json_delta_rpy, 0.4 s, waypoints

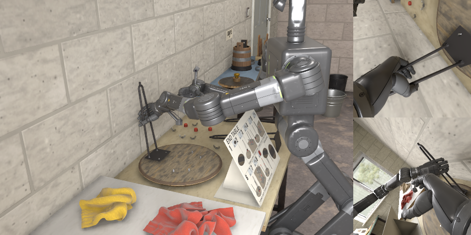R 392 -202 298, -35 94 1, 93 35 4, 88, tips 15 -5 124, 21 98 125, 4 98 125, -13 99 121, -28 97 106. L 625 -152 191, 82 0 -58, 11 98 15, 21, tips 16 -26 122, 22 -66 124, 4 -58 121, -12 -65 122, -27 -63 108. Base. Camera 381 1360 818, 5 -93 -37, -100 -4 -4

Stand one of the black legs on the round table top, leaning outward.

{"right": {"position": {"x": -0.3, "y": 0.3, "z": 0.2}, "thumb": {"thumb_x": 0.0, "thumb_y": -0.6, "thumb_z": 0.1}, "index": {"index_x": -0.1, "index_y": -0.5, "index_z": -0.4}, "middle": {"middle_x": -0.3, "middle_y": -0.5, "middle_z": -0.4}, "ring": {"ring_x": 0.0, "ring_y": 0.2, "ring_z": 0.0}, "little": {"little_x": -0.3, "little_y": 1.7, "little_z": 0.0}}, "left": {"position": {"x": -1.8, "y": -0.1, "z": -8.3}, "rotation": {"roll": 0.0, "pitch": 0.5, "yaw": 0.0}, "grip": 0.07, "thumb": {"thumb_x": -0.8, "thumb_y": -29.1, "thumb_z": -9.5}, "index": {"index_x": -0.9, "index_y": 14.3, "index_z": -3.1}, "middle": {"middle_x": 0.0, "middle_y": 0.7, "middle_z": -0.4}, "ring": {"ring_x": 0.0, "ring_y": 0.3, "ring_z": 0.0}, "little": {"little_x": -0.2, "little_y": 0.7, "little_z": -0.1}}, "base": {"forward": 0.2, "left": 0.1, "turn_left": 0.0}}
